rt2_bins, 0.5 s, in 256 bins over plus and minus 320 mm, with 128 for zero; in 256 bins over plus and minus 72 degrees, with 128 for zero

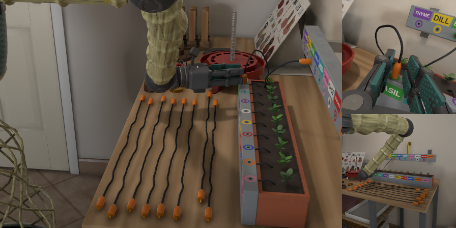R 847 -11 119, 100 3 -1, 3 -100 0, 26. Base. Camera 494 -1295 642, 11 89 -45, 99 -12 0

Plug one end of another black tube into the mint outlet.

0 109 128 160 126 168 132 187 128 128 128
